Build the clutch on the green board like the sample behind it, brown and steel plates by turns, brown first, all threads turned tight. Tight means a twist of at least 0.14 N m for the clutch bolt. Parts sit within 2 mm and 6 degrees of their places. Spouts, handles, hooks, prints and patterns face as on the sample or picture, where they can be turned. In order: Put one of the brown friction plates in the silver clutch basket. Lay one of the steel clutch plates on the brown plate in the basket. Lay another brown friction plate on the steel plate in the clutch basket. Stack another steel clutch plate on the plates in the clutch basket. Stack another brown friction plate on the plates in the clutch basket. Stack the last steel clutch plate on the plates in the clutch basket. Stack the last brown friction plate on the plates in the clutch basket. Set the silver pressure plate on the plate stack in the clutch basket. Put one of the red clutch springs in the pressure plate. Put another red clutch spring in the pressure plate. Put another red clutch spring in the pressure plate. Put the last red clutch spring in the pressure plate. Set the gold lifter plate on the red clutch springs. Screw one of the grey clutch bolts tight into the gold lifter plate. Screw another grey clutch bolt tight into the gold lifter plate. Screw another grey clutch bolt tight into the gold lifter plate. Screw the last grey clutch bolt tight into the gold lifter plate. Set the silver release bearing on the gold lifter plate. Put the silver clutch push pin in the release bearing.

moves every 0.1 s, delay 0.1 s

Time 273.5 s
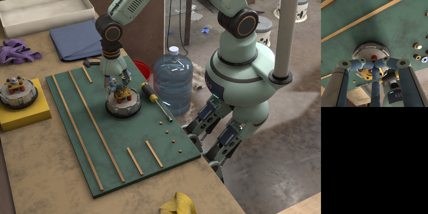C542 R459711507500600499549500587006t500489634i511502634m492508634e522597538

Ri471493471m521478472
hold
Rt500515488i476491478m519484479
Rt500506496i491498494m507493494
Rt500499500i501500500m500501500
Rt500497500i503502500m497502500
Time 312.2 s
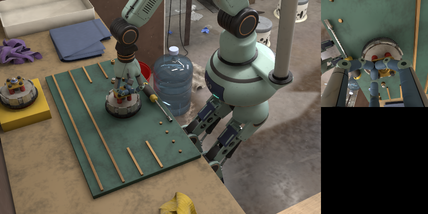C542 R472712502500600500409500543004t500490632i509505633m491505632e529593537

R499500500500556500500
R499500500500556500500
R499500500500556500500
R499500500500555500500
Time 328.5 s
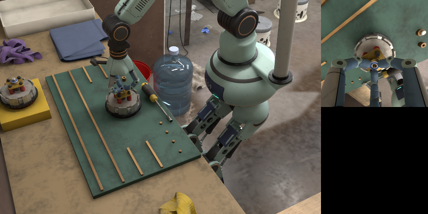C542 R465710504500600500559500581019t500482632i515508633m485508633e526594538

R500502500
R500501500
hold
hold
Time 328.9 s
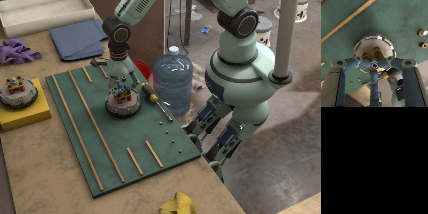C542 R465711504500600500559500581019t500481632i515508632m485508632e526594538

R500502500
R500504500
R500505500
R500505500
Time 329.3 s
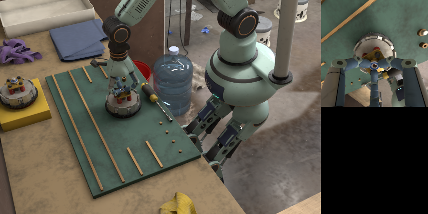C542 R465712504500600500559500581019t500482632i515508632m485508633e526595537

R500505500
hold
hold
R500502500t500502499i497497498m504498498
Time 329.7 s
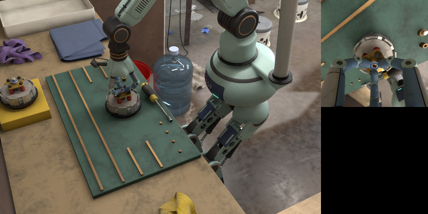C542 R465712504500600500559500581019t500482632i515508632m485508632e525595537

R500499500t500500499i499500500m500500501
Rt500498500i502501500m498501500
R500499500t500498500
hold
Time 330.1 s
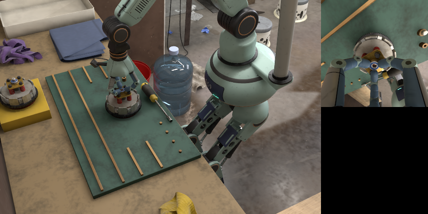C542 R465712504500600500559500581021t500481632i516508632m484509632e526595538

Ri501501500m499501500
R500499499t500501500i499500500m501500500
R500495500t500501501m500500501
R499491503
R495491514i500501500
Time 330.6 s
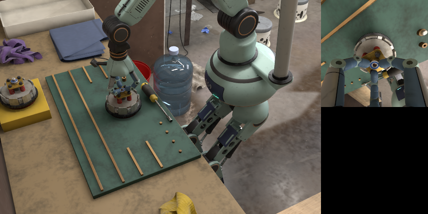C542 R465711504500600500559500581023t500480632i517509632m484509632e526594538

R491494527
R488498538
R486499543
R485500544
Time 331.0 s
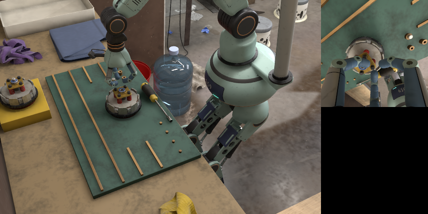C542 R462708515500600500559500581022t500480633i516510632m483509633e526593542

R485501545
R486505542
R488511538
R491520529
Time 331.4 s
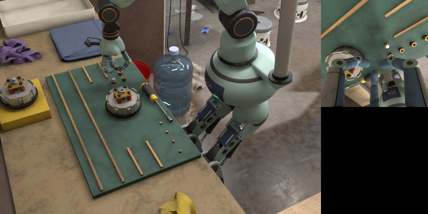C542 R455709534500600499559500581023t500480633i516510632m483509633e523593549

R493527519
R496528510
R498523505
R500514501
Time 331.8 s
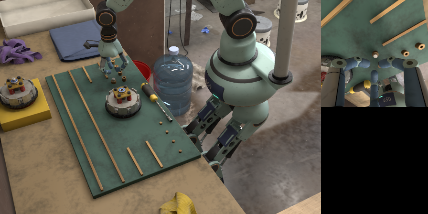C542 R452719543500600500559500581023t500480633i516510632m483509633e517598551

hold
R500501500
R500500500
hold
hold
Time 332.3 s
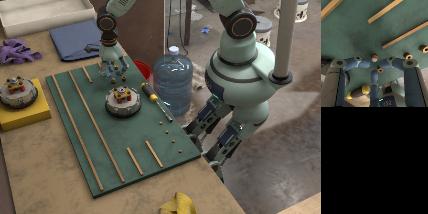C542 R452723544500600500559500581023t500480633i516510632m483509633e515599551

hold
R500506500
R500512500
R500517500
R500517500
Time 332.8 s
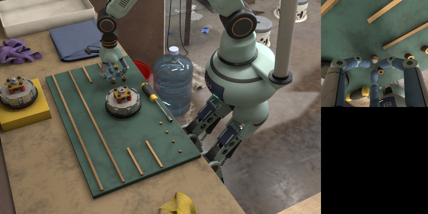C542 R452725544500600500559500581023t500480633i516510632m483509633e513600551

R500512500
R500505500
hold
R500501500
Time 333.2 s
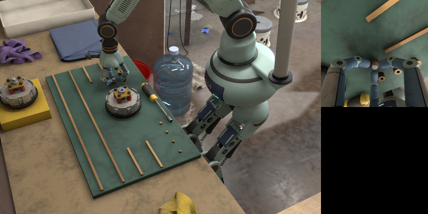C542 R452730544500600500559500581023t500480633i516510632m483509633e511603550

hold
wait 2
Rt500505500i496497501m505498500
hold
Rt500505500i496497500m505497500
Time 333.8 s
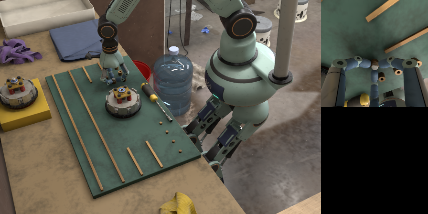C542 R452731544500600500559500581018t500483633i515509633m485508633e511603550

Rt500504500i495497500m505497500
Rt500504500i499500499m501499499
Rt500502500
Rt500501498i495498496m504498496
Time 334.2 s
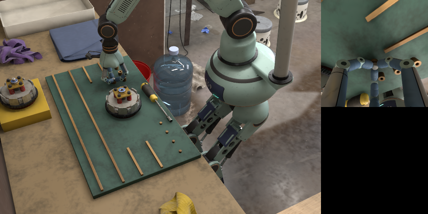C542 R452730544500600500559500581012t500488633i514508634m488507633e511603550

Rt500502497i492495495m507497496
Rt500504496i490494493m508496495
Rt500503498i491495494m506497497
Rt500504498i491495494m506497497
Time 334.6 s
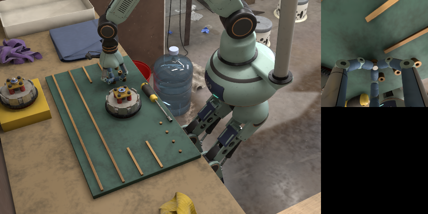C542 R452731544500600500559500581010t500488632i513507633m490506632e511603550

hold
Ri491494494
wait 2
R500494499
R500488499
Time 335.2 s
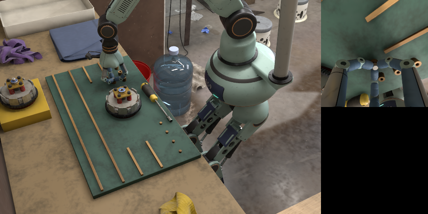C542 R452731544500600500559500581010t500488632i513507633m490506632e511603550

R500479500
R500472500
R501469499
R502468496500500500500
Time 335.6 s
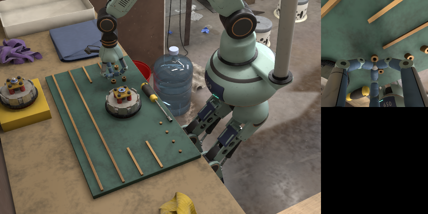C542 R452722544500600500559500581009t500488632i512506633m490506632e515599551

R504469488
R507471480
R510479469
R513488460
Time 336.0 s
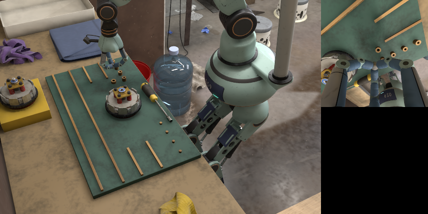C542 R454709539499600500559500581009t500488632i512506633m490506632e523593550

R515494455
R515498454
R515499455
R514499458
